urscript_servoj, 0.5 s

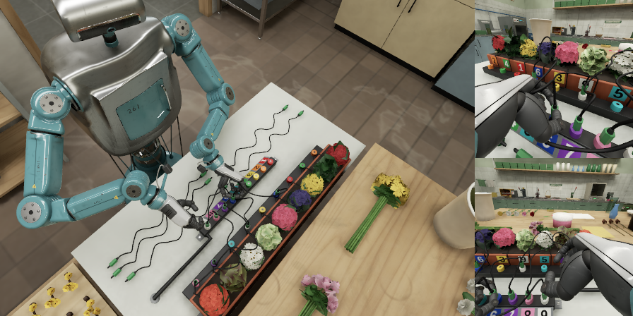R joints 54 47 -54 119 29 -63 97, 546 -136 1027, 27 58 -77, 94 -34 7, 12, tips 17 28 107, 17 66 107, 7 43 74. L joints 42 12 -61 97 -13 -80 122, 559 14 913, 50 -47 -73, -70 -71 -3, 1, tips 19 -34 106, 21 -57 108, 7 -44 67. Torso joints 337. Base. Camera 808 -325 1945, -30 40 -87, 74 67 5
servoj([0.9348, 0.8257, -0.9377, 2.0784, 0.5129, -1.1009, 1.6885]) # right
rq_move(224) # right
set_thumb([0.017, 0.028, 0.107]) # right
set_index([0.017, 0.066, 0.107]) # right
set_middle([0.007, 0.043, 0.074]) # right
servoj([0.7259, 0.2112, -1.0649, 1.6913, -0.2347, -1.3929, 2.1326]) # left
rq_move(251) # left
set_thumb([0.019, -0.034, 0.106]) # left
set_index([0.021, -0.057, 0.108]) # left
set_middle([0.007, -0.044, 0.067]) # left
set_torso([0.337])
set_base([0.000, 0.000, 0.0000])

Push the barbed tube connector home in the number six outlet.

set_thumb([0.018, 0.027, 0.106]) # right
set_index([0.018, 0.066, 0.108]) # right
set_middle([0.006, 0.043, 0.074]) # right
servoj([0.6679, 0.2481, -1.0481, 1.7259, -0.3221, -1.2742, 2.2467]) # left
rq_move(230) # left
set_thumb([0.018, -0.029, 0.107]) # left
set_index([0.018, -0.064, 0.108]) # left
set_middle([0.007, -0.043, 0.074]) # left
